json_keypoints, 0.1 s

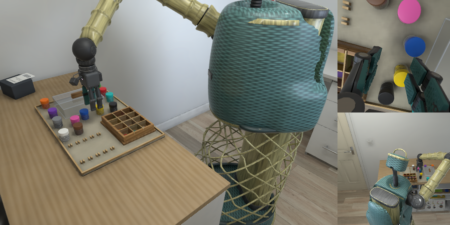R 707 39 92, 0 0 -100, 54 -84 0, 51. Base. Camera 494 992 623, -10 -84 -53, -99 11 2
{"arm": {"points": [707.2, 38.6, 211.5, 687.9, 68.7, 91.6, 726.0, 8.8, 91.5]}, "base": [0.0, 0.0, 0.000]}

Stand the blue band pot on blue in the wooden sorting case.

{"arm": {"points": [733.1, 26.1, 202.3, 714.5, 56.0, 82.2, 752.5, -3.9, 82.3]}}
